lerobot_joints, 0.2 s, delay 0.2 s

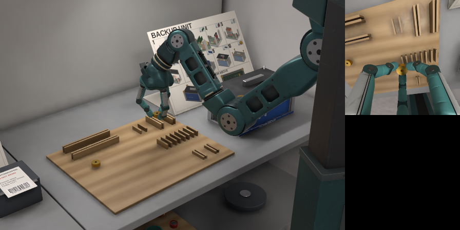R joints -40 36 104 24 -104 156, 420 345 113, 0 0 -100, -22 -98 0, 20, tips 0 -20 151, 15 9 150, -16 9 150. Torso joints 587. Base. Camera -926 557 816, 87 -17 -46, -19 -98 -1
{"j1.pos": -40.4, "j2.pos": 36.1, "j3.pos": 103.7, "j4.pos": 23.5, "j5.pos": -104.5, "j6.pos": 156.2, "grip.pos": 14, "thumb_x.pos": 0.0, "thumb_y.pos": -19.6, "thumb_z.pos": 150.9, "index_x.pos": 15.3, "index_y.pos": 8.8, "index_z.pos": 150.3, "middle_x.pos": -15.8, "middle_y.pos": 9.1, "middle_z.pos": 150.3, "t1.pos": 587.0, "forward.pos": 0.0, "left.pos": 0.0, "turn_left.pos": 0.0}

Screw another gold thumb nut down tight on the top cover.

{"j1.pos": -27.4, "j2.pos": 38.2, "j3.pos": 107.1, "j4.pos": 32.0, "j5.pos": -112.3, "j6.pos": 151.6, "grip.pos": 4, "thumb_x.pos": 0.0, "thumb_y.pos": -12.8, "thumb_z.pos": 148.2, "index_x.pos": 5.7, "index_y.pos": 3.8, "index_z.pos": 145.4, "middle_x.pos": -6.9, "middle_y.pos": 3.9, "middle_z.pos": 145.2, "t1.pos": 587.0, "forward.pos": 0.0, "left.pos": 0.0, "turn_left.pos": 0.0}
